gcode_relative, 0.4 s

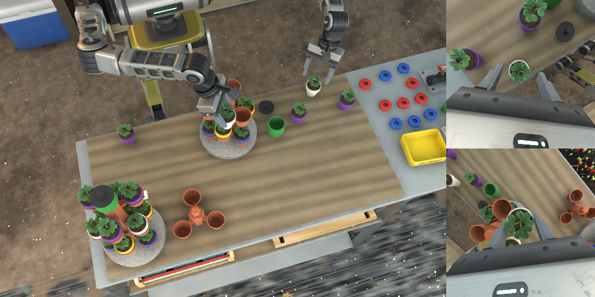R 514 83 278, 17 29 -94, 85 -52 0, 53. L 361 450 112, 25 -24 -94, -71 -70 0, 72. Base. Camera 1114 -66 1325, -43 10 -90, 27 96 -3

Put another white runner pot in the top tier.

T1 G91 G1 X-21.3 Y46.7 Z0.5 A0.0 B0.2 C0.9 S48.6
